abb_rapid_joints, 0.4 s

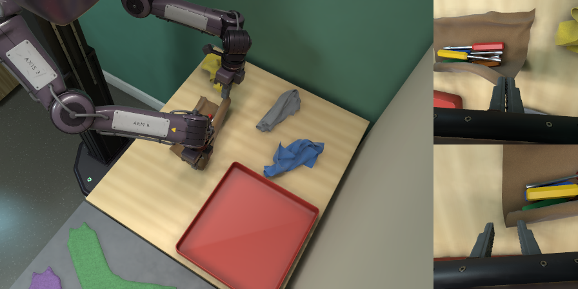R joints 43 11 -68 52 -64 -40 110, 478 -66 859, -1 0 -100, -3 100 0, 34. L joints 5 -11 19 85 -67 -90 49, 438 161 924, 0 -21 -98, 0 98 -21, 2. Torso joints 947. Base. Camera 799 -510 1957, -24 42 -88, 85 53 2
T_ROB_R: MoveAbsJ [43.4,11.3,-68.0,52.0,-63.9,-39.7,110.3], vmax, fine, tool0;
T_ROB_R: g_MoveTo 34.3;
T_ROB_L: MoveAbsJ [4.9,-10.8,19.4,85.3,-67.4,-90.4,48.9], vmax, fine, tool0;
T_ROB_L: g_MoveTo 1.7;
Set_torso [947.5];
Set_base [0.0,0.0,0.0];

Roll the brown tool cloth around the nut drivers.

T_ROB_R: MoveAbsJ [42.7,10.4,-70.2,49.6,-60.0,-38.6,105.5], vmax, fine, tool0;
T_ROB_R: g_MoveTo 31.3;
T_ROB_L: g_MoveTo 0.0;
Set_base [-0.1,-0.1,0.0];
